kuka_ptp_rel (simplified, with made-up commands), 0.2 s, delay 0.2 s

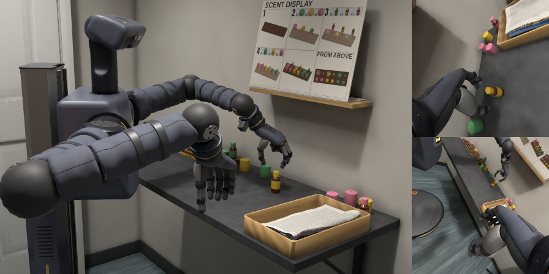R joints 83 105 -63 131 128 -75 -39, 304 -324 973, 0 0 -100, 39 92 0, 62, tips 15 9 125, 21 85 125, 4 85 126, -13 86 122, -27 88 109. L joints 102 47 -100 112 60 -70 49, 568 179 903, 7 23 -97, -95 32 0, 48, tips 15 -16 124, 24 -78 125, 6 -78 125, -10 -40 66, -21 -39 60. Torso joints 571. Base. Camera 217 -1249 1342, 8 97 -24, 100 -8 1

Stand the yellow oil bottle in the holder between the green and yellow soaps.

R: PTP_REL {A1 0.21, A2 -0.12, A3 0.41, A4 -0.16, A5 0.25, A6 -0.44, A7 0.26}
R: GRIP(62.3)
L: PTP_REL {A1 0.10, A2 -0.50, A3 -0.69, A4 -0.19, A5 -0.36, A6 0.36, A7 0.83}
L: GRIP(47.5)
SET_torso({t1 -2.7})
